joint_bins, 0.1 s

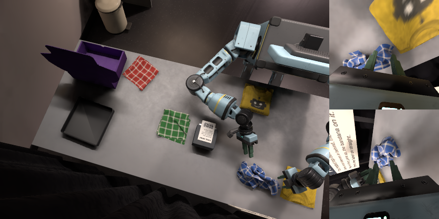R joints 107 38 -72 112 -137 61 124, 628 -76 899, 71 41 -57, -37 -48 -80, 32. L joints 126 10 -83 41 88 -87 -23, 718 125 870, 12 -12 -99, 81 59 2, 38. Torso joints 296. Base. Camera 877 -407 2142, -28 -12 -95, -29 96 -4

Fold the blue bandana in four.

125 128 128 129 121 124 141 73 128 124 128 119 129 128 124 88 128 128 128 128
